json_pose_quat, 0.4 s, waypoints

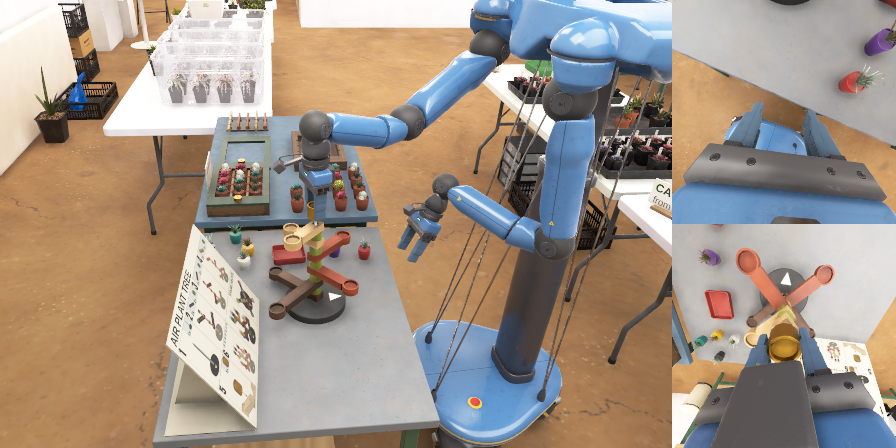R 633 118 304, 0 0 -100, -27 96 0, 42. L 347 34 91, 42 7 -90, 17 -98 0, 57. Base. Camera 790 1257 989, -15 -83 -53, -99 17 2
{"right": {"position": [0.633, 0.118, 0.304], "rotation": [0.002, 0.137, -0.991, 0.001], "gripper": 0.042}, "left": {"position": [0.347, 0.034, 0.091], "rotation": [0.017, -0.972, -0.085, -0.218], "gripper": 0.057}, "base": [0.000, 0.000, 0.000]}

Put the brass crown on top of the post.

{"right": {"position": [0.633, 0.120, 0.292], "rotation": [0.003, 0.069, -0.998, 0.001], "gripper": 0.030}, "left": {"position": [0.346, 0.034, 0.091]}}
